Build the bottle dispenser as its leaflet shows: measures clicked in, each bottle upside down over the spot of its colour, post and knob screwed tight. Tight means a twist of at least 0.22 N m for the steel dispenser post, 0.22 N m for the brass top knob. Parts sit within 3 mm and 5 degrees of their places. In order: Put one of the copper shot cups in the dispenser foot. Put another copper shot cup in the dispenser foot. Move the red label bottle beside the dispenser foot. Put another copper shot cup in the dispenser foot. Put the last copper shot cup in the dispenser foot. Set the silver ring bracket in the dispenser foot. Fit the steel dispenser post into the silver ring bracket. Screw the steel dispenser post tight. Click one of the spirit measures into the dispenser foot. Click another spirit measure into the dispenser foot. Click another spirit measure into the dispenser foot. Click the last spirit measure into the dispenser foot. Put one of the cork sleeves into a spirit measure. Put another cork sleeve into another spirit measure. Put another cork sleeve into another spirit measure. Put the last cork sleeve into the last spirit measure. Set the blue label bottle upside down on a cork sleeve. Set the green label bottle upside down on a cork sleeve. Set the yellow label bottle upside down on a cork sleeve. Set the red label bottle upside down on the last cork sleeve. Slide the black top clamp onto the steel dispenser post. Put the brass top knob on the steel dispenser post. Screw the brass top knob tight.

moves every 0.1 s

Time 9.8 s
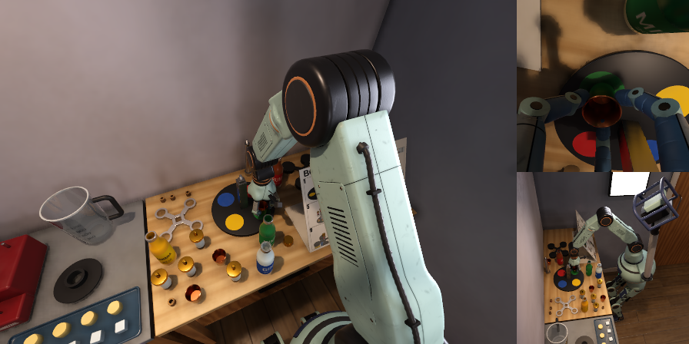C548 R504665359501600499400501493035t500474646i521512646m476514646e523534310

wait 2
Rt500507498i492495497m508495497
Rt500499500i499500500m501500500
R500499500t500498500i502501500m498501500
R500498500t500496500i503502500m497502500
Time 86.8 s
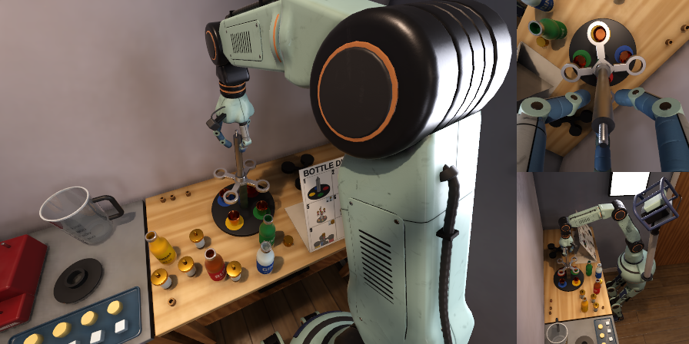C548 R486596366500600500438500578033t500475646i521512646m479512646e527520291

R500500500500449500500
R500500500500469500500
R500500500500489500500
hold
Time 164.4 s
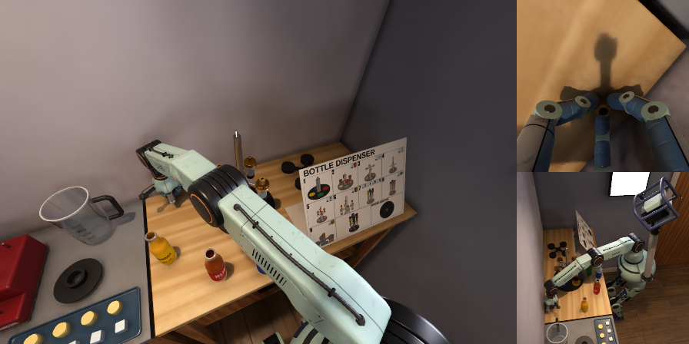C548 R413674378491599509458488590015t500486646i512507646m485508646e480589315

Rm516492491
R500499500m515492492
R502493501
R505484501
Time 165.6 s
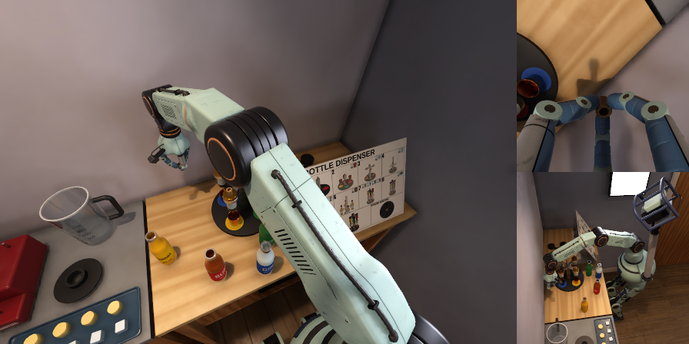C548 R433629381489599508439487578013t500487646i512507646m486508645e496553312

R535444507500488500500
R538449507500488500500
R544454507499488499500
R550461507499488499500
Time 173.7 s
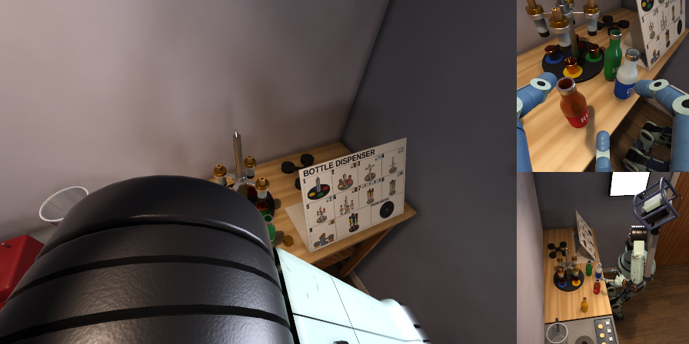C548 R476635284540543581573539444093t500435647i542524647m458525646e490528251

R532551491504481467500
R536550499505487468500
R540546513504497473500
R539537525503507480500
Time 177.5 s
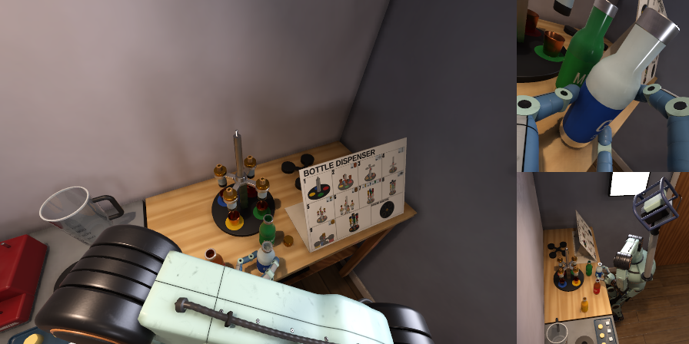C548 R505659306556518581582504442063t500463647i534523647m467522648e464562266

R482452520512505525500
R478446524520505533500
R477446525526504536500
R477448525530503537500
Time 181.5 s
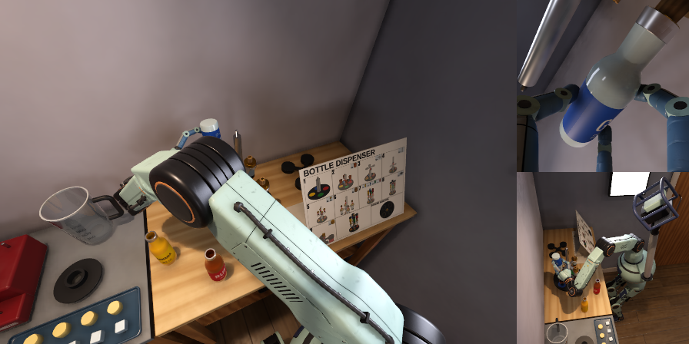C548 R463604376568486572430515569063t500463647i535523648m468522648e479558298

R504502495507500504500
R504503494509500505500
R504504494508500504500
R503506496505500503500
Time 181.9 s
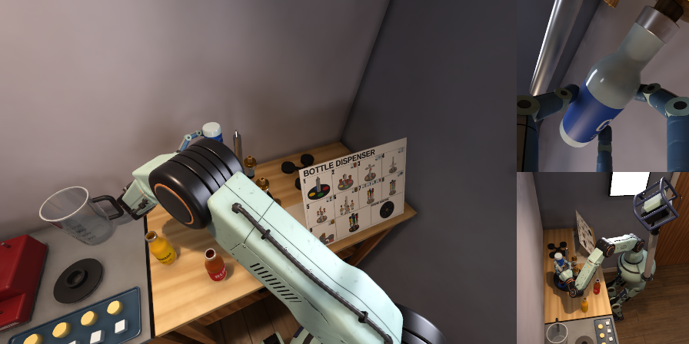C548 R464605374569482570429502570063t500462647i535523648m468522648e479560298

R501507499
R500505500
hold
hold
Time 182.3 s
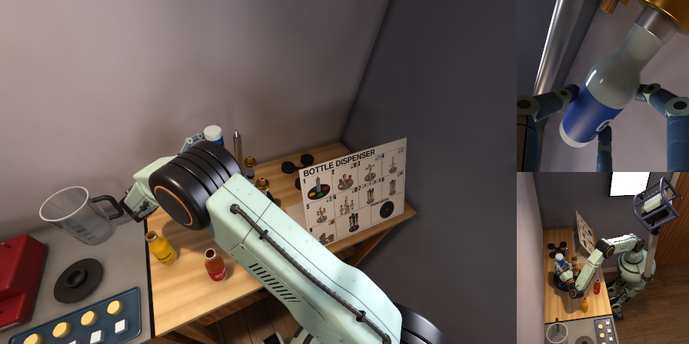C548 R465607374569482570429500570063t500462647i535523648m468522648e478561298

Rt500480500i508504500m488507500
Rt500475500i512507500m486508500
Rt500475499i515508499m485510500
R500501500t500477497i509505499m493505499
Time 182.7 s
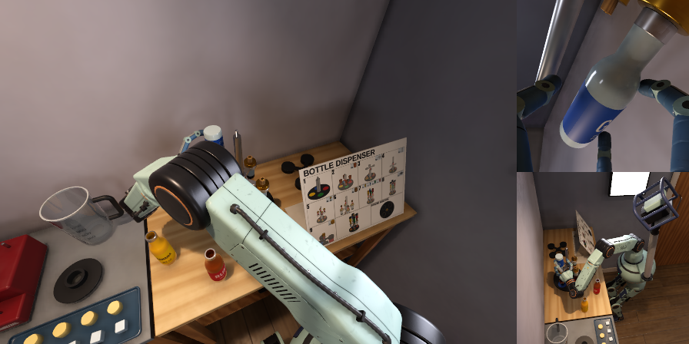C548 R465607374569482570429500570098t500438647i546529647m454529648e478561298

Rt500491499i500498499m501498499
Rt500499500i495496500m504495499
Rt500504501i495496500
Rt500504501i497497500
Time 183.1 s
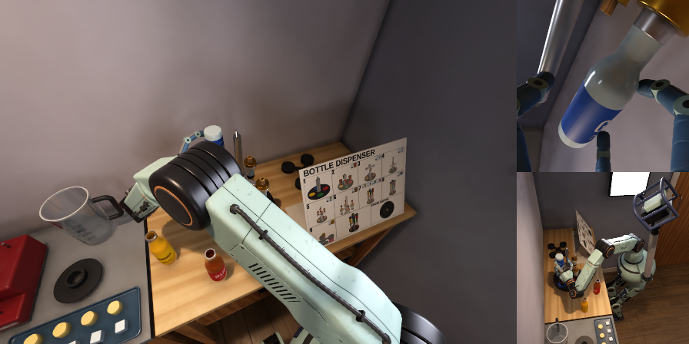C548 R465607374569482570429500570095t500434646i543525647m457525647e478561298

hold
hold
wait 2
R498500502
R495500503
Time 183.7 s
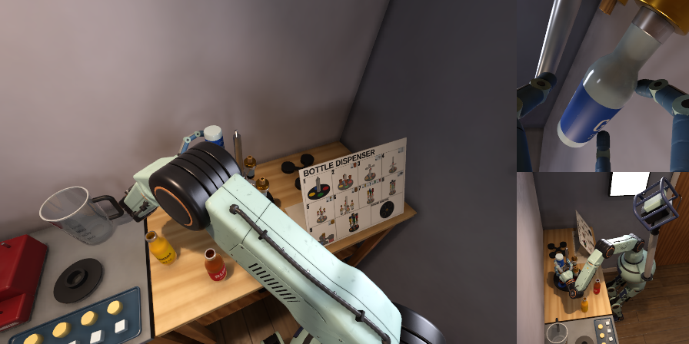C548 R464607374569482570429500570093t500435647i542524647m457525647e478561299

R489500495500498499500
R483500483498495498500
R475502466494491495500
R471504455490489490500
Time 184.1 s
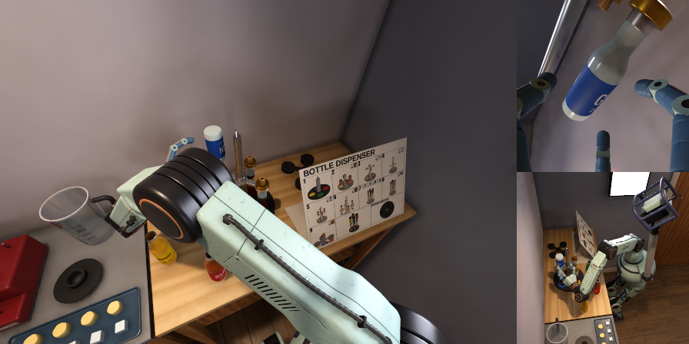C548 R455608364561483578423509563093t500435647i542524647m457525647e475560293

R480508454486490483500
R495511459481493477500
R514512466476497470500
R529512470473499464500
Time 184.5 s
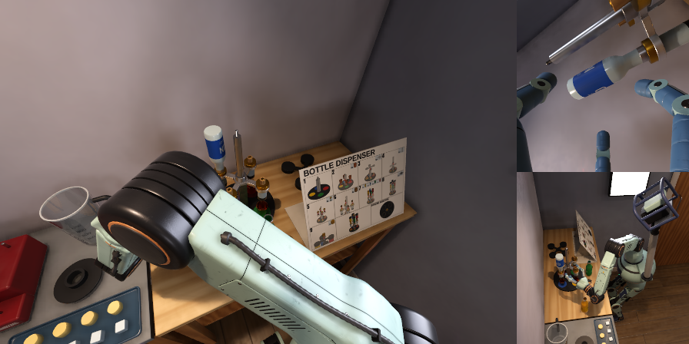C548 R455613348547488587430555545093t500435647i542524647m457525647e475552282

R539508473472500461500
R544503474472501459500
R548499476472501458500
R549499477472501459500
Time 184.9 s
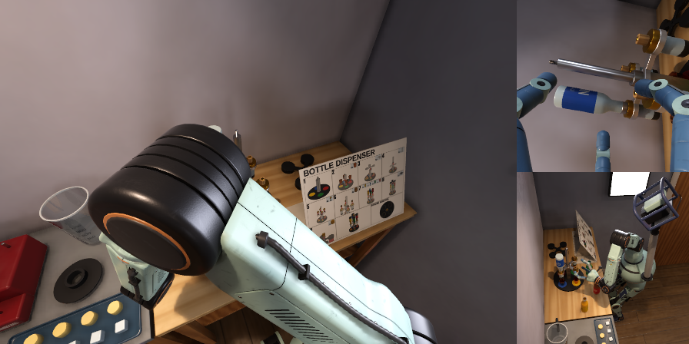C548 R474615337542498591479597512093t500435647i542524647m457525647e483539277

R546507476472500459500
R540518476472499458500
R532528477473497457500
R525535478474497457500
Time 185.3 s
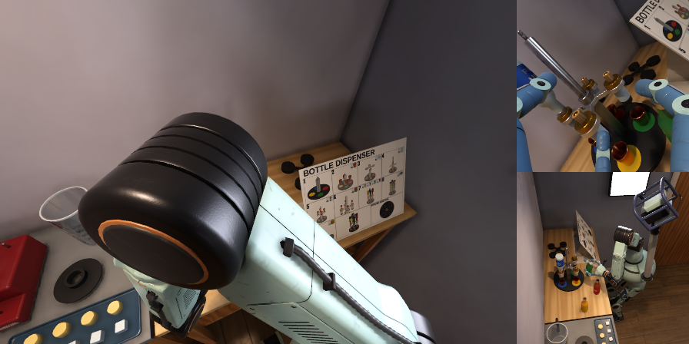C548 R489624326540509591541587473093t500435647i542524647m457525647e487534273

R520540479474496457500
R516543480474496458500
R515549480474496458500
R515552481477497460500
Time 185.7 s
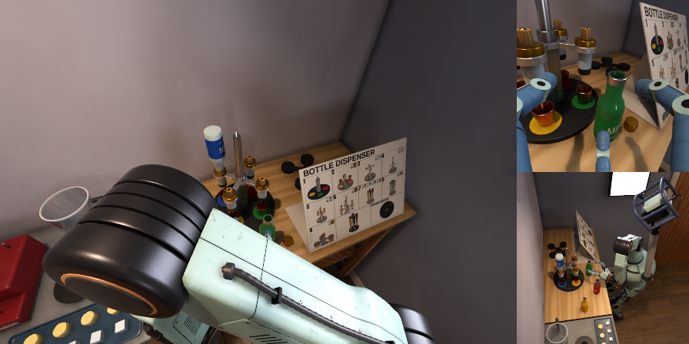C548 R497645317543516589583530454093t500435647i542524647m457525647e475546270

R516550486483498468500
R516544492489500478500
R513528499495502489500
R507512503498503497500
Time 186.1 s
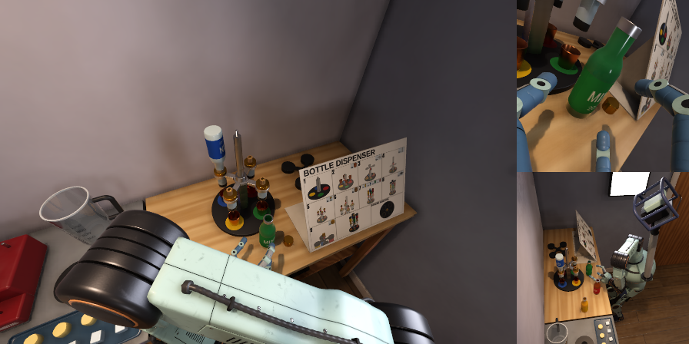C548 R503660314548515586587500452093t500435647i542524647m457525647e464565271

R503503503
hold
hold
R506502511
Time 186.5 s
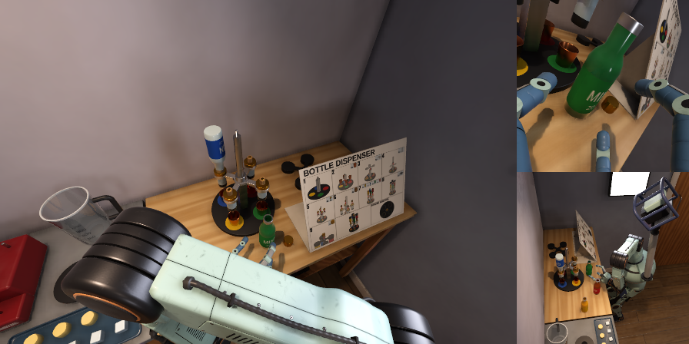C547 R503661315549516586587499451093t500435647i542524647m457525647e464565272

R512505522
R514505525
R512504522
R506503515
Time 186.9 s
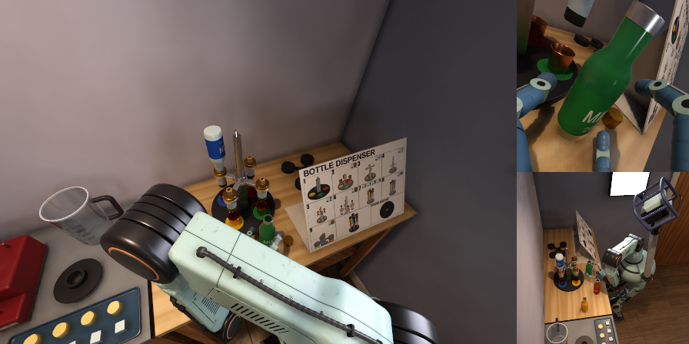C548 R509663325549516586587499450093t500435647i542524647m457525647e466567283

R500501509
R498500504
hold
hold
Rt500515500i492495500m508495500
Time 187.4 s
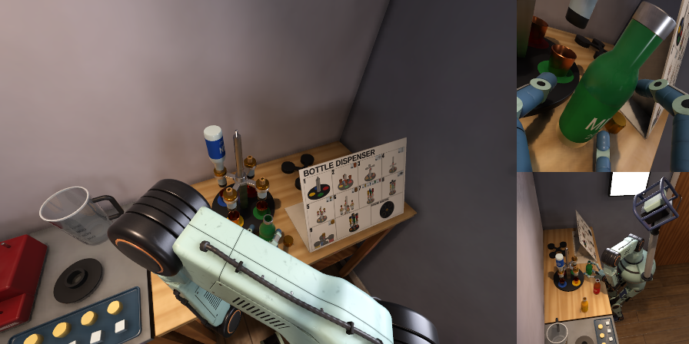C548 R508663327549516586587499450093t500435647i542524647m457525647e467568285

Rt500527501i490494500m510494500
Rt500516504
Rt500524498
Rt500531490m503498499
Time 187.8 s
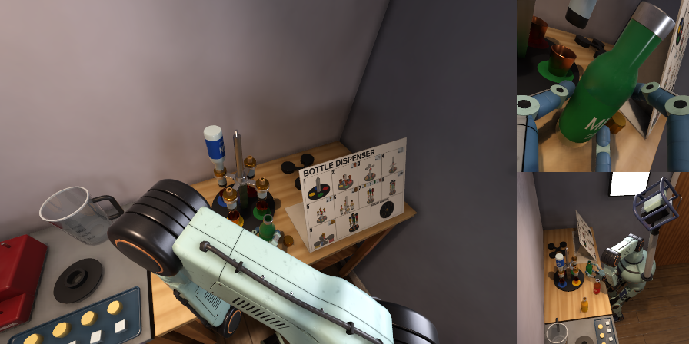C548 R508663327549516586587500451066t500457650i535520647m466520647e467568285

Rt500531490i496497499m504497499
Rt500530488i494492498m505492498
Rt500529487i493483497m506484498
Rt500529486i490479496m508480496
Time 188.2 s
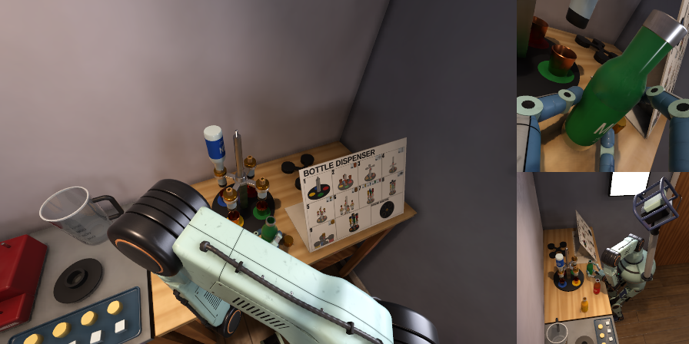C548 R508663327549516586587500451064t500467646i534528647m466527647e467568285

Rm510479496
hold
hold
R500494501501500501500
R499486502502500504500
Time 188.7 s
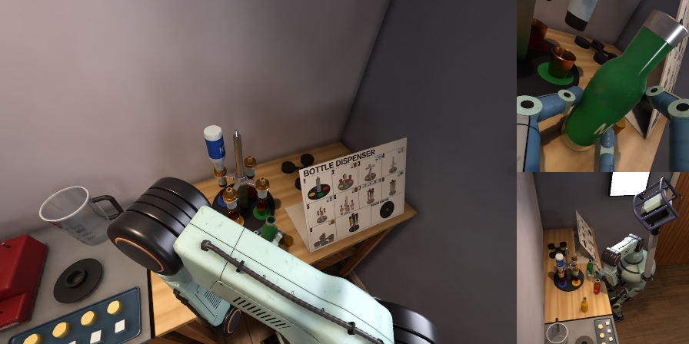C548 R508661327549516586587501450063t500467646i534527647m467527647e468567285

R496471506507501512500
R493458511512502522500
R492453515520503531500
R491453516526502536500
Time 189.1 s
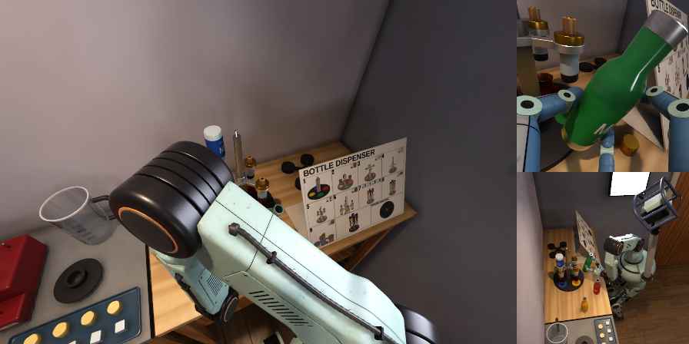C548 R505644332546514588577543453063t500467646i534527647m467527647e477550285

R491457515530500537500
R491460514531499537500
R491462514531498536500
R490462514531497537500
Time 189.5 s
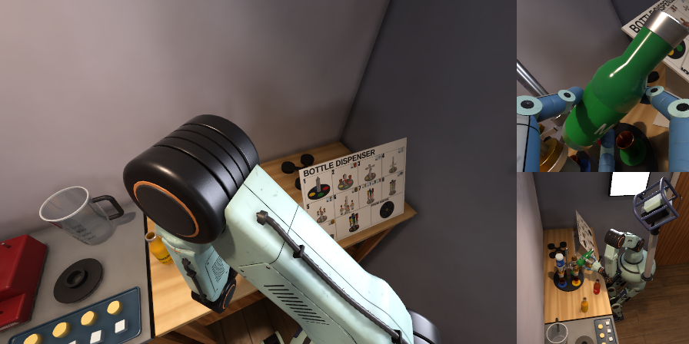C548 R501626339541497591538591486063t500467646i534527647m467527647e484542285

R489463513529496540500
R488464512526495542500
R487465511524493543500
R485466510522492544500
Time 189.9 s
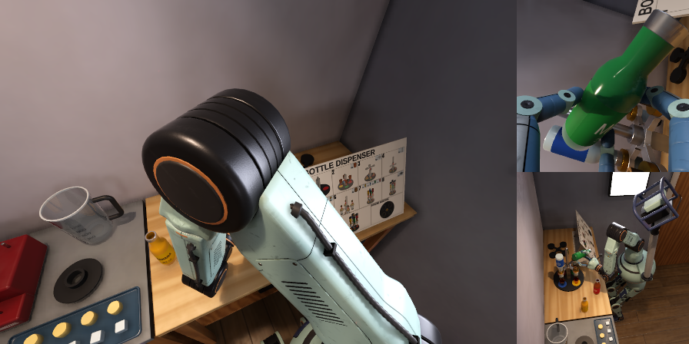C548 R496610344539488591475594523063t500468646i534528647m467527647e492535284

R482467508518491546500
R480469505515489547500
R479471503513489545500
R480474503512490543500
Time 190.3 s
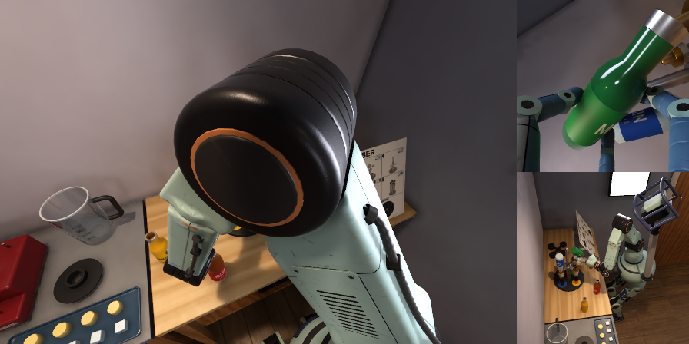C548 R487597346532492594419549532063t500468646i534527647m467527647e502525279

R492481508510493537500
R509489514508497531500
R531499521509502531500
R546507525510506530500
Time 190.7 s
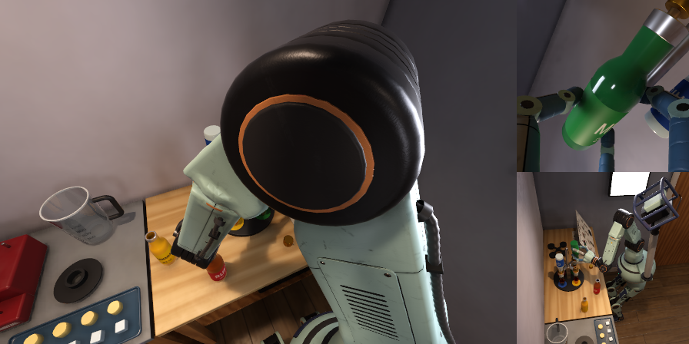C547 R494594354534495594406499534063t500467646i534527647m467527647e510521279

R544512522508507519500
R533514515503507506500
R518511508500505500500
R507506503
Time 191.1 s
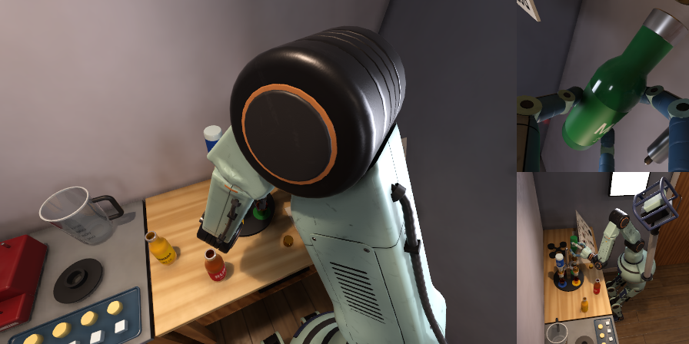C548 R507599359542494590410488541063t500467646i534527647m467527647e511523285

hold
R500501500
R500500500
hold
R500500500
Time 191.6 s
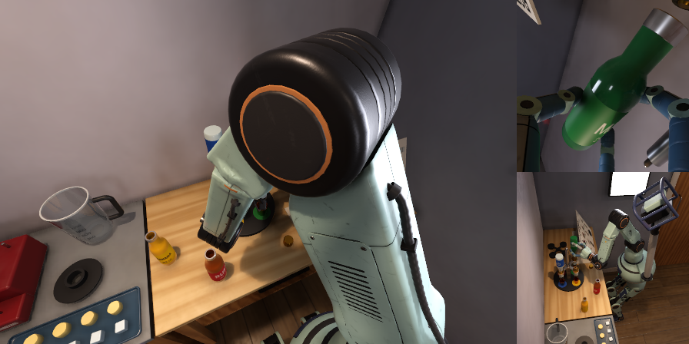C548 R507599359542494590410488542063t500467646i534527647m467527647e511523286

R500504500
R500508499
R500508499
R500504500
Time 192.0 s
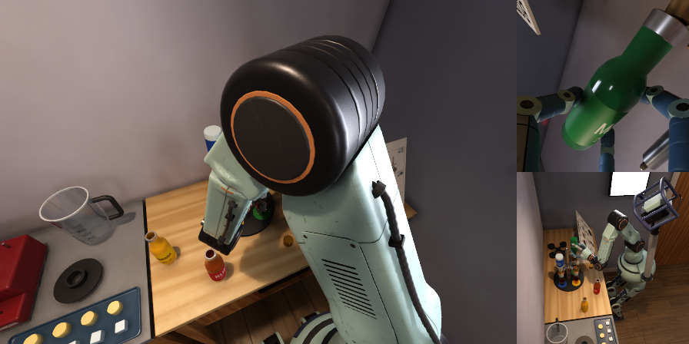C548 R507602359542494590410488542063t500467646i534527647m467527647e508525287

R499501500
R498501499
R497501499
R497501499
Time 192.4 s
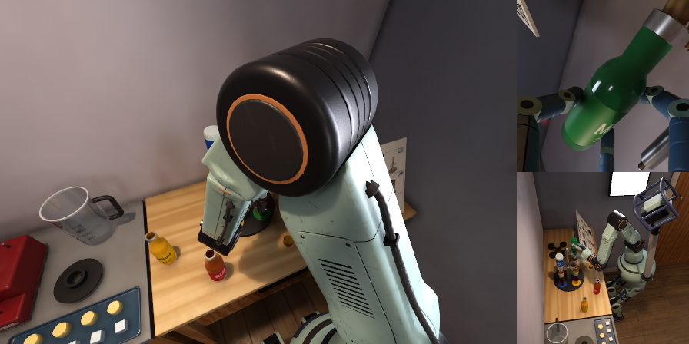C548 R506603359542494590410488542063t500467646i534527647m467527647e508526287

R497500499
R498500499
R498500499501500498500
R498501499501500497500
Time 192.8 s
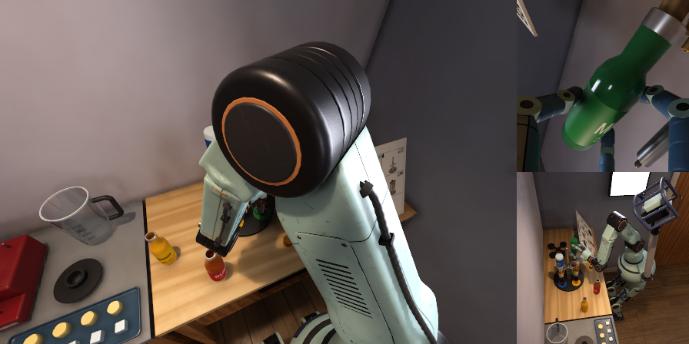C548 R505603359542493590410489542063t500467646i534527647m467527647e506527288

hold
hold
hold
hold
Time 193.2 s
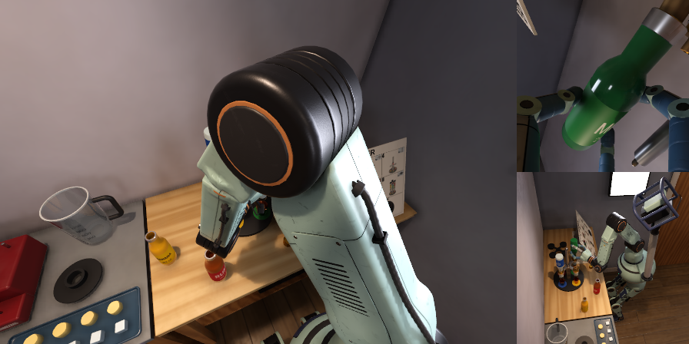C548 R505603359542492590410490541063t500467646i534527647m467527647e506527288

R497501499501500496500
R495503498502500493500
R493504498502500492500
R494504499502500493500
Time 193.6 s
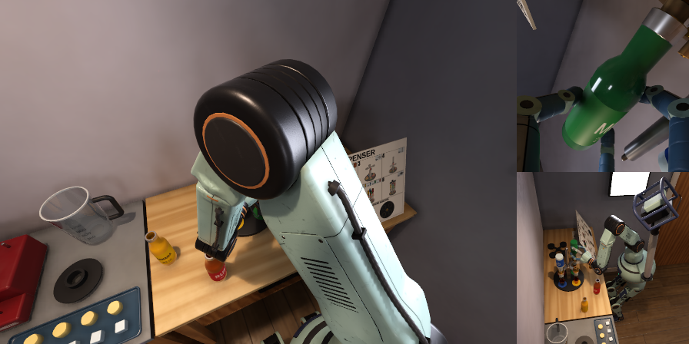C548 R503605358541486590409498541063t500467646i534527647m467527647e502530290

R497506499502500495500
R499508500
R500505500
hold
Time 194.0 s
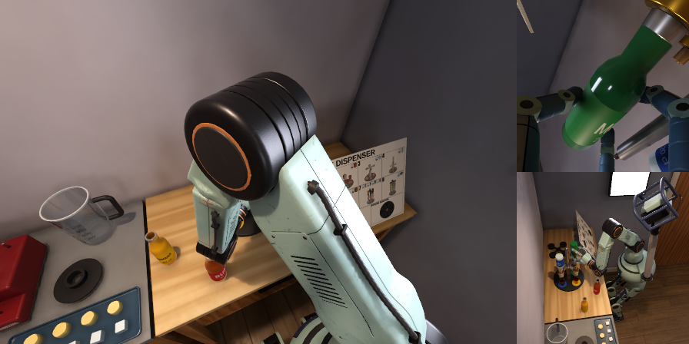C548 R502607358541483590409500541063t500467646i534527647m467527647e498534292

hold
Rt500485501i505503500m492505500
Rt500475501i508505500m488507500
Rt500475501i511506500m486509500
R500501500t500475498i507503500m493504500
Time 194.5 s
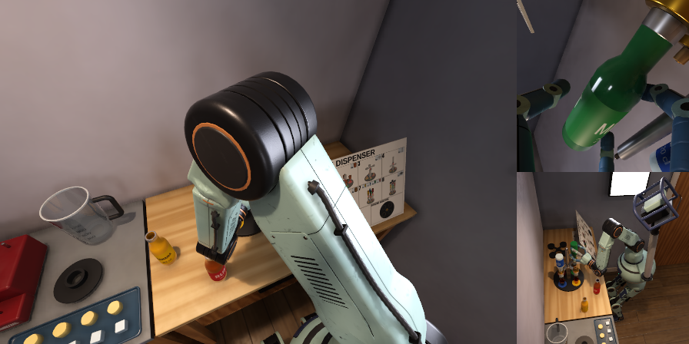C548 R502607358541483590409500541090t500446647i541531647m458532647e498534292

Rt500486499i501497500m501496500
Rt500494500i498494500m503492500
Rt500501501
Ri499496500m501496500
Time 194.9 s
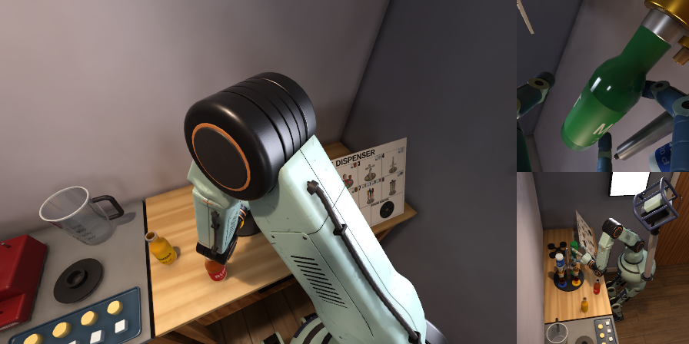C548 R502607358541483590409500541095t500433646i542527647m457527647e498534292

Rm501497499
Ri500497499
Ri500497499m500499500
Ri500497498
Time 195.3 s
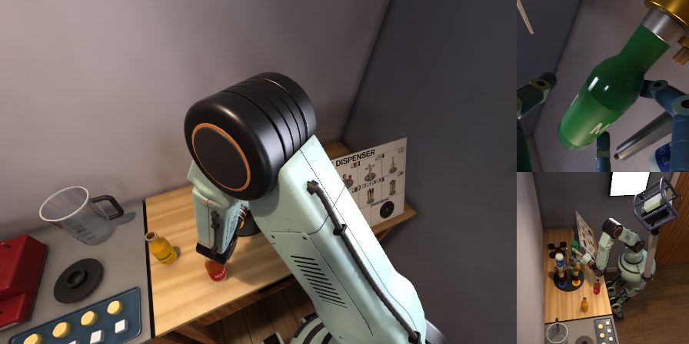C548 R502607358541483590409500541092t500435647i542525647m458525646e498534292

hold
Ri500498499
Ri501499501
Ri501499502
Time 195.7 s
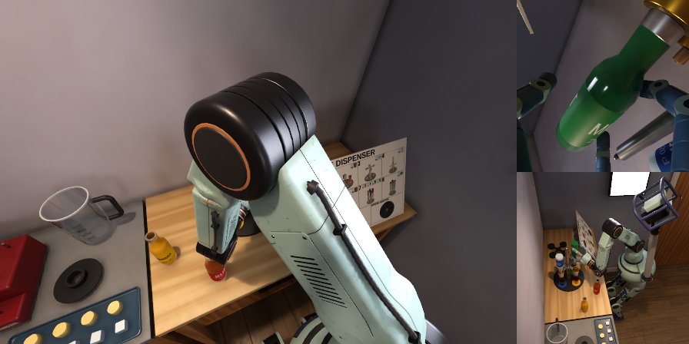C548 R502607358541483590409500541092t500435647i542524646m458525647e498534292

Ri501500503
hold
Ri499499502
Ri498499500
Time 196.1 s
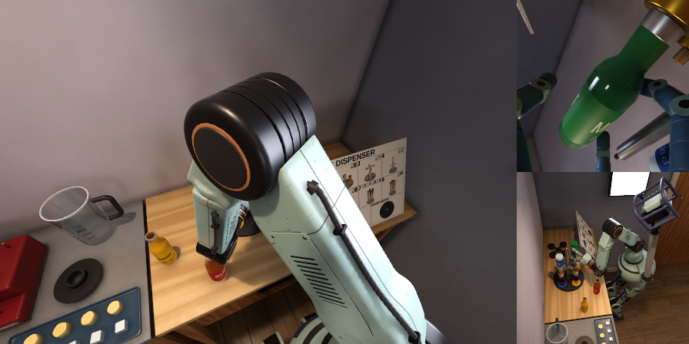C548 R502607358541483590409500541093t500435647i543525649m458525647e498534292

Ri497499498
R498500501i500501497
R495500502i502502497
R493500496499498499500i501501498
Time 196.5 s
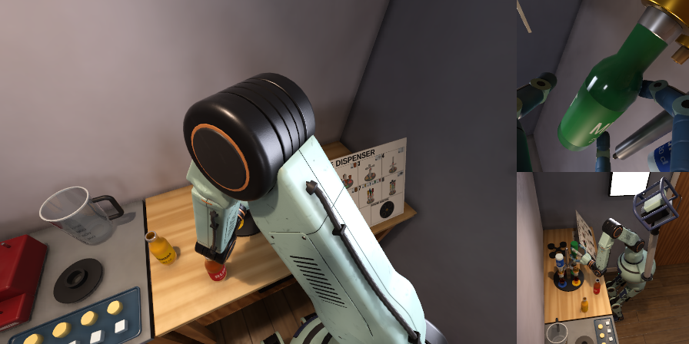C548 R501607358541483590409500541093t500435647i542525646m458525647e498534292

R491500488498496498500i500499500
R483498477497491495500
R472496467495487491500i500499501
R458494468493486482500
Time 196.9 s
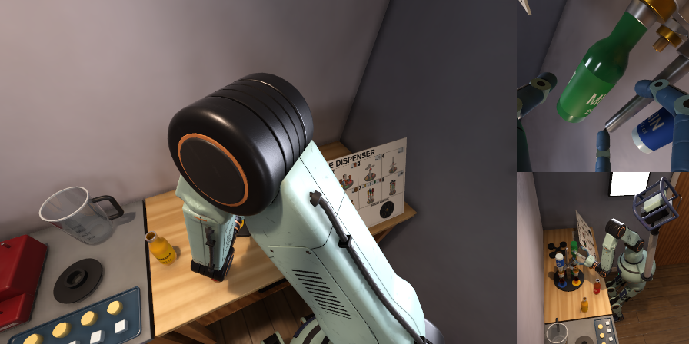C548 R493606349528485595405509530093t500435647i542525646m458525647e496532285

R448493475493486471500
R444493482495488462500
R444494487497490457500
R446497487500491455500
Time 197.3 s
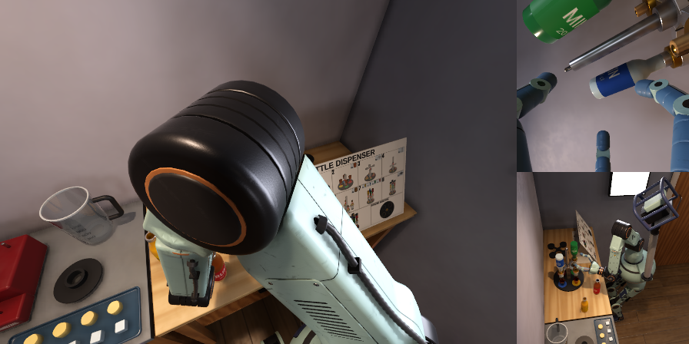C548 R469604341504486599420559511093t500435647i542525646m458525647e494530277

R447500485502491454500
R455508483504491454500
R465518481505491455500
R475526480506491454500
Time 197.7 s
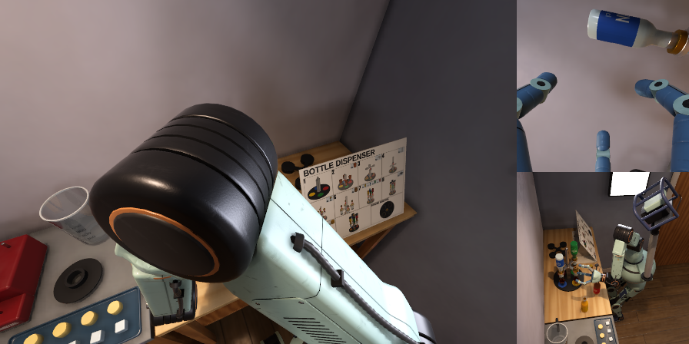C548 R449607333482487597473596508093t500435647i542525646m458525647e488533273

R483531479507492454500
R489534479508492453500
R492535480509492454500
R494536480511491454500
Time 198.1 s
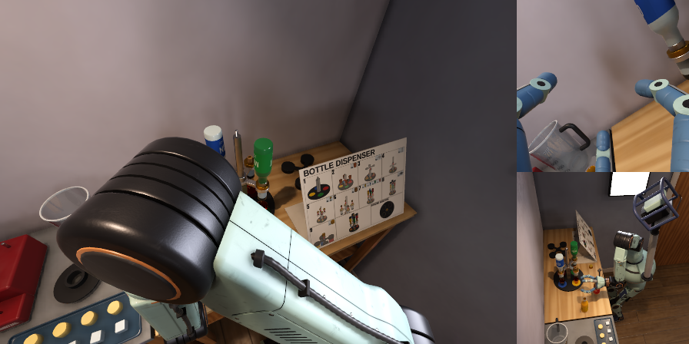C548 R443622324464495593540589520093t500435647i542525646m458525647e481540271

R496536480512490455500
R498537480514489455500
R498538481515488457500
R496544479514488459500
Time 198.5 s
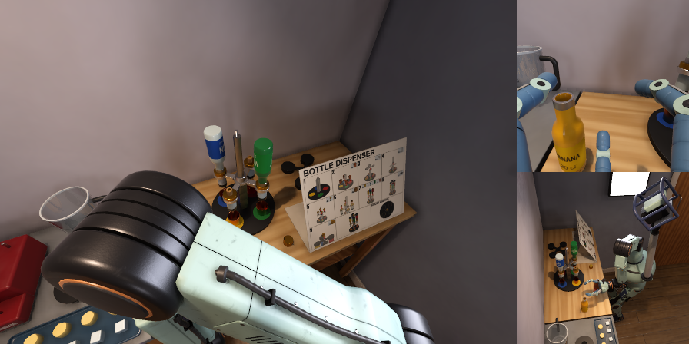C548 R441638315450505586580540544093t500435647i542525646m458525647e473549270

R495550477513488463500
R493546482509490474500
R492537490503495487500
R493523496500498495500
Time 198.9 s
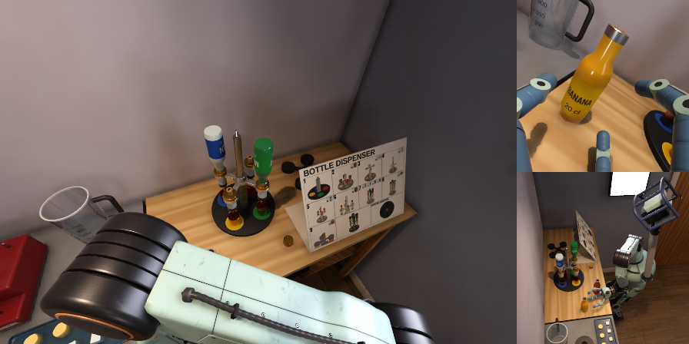C548 R438658307443515581582500558093t500435647i542525646m458525647e464563267

R496509500500500499500
R498502502
hold
hold
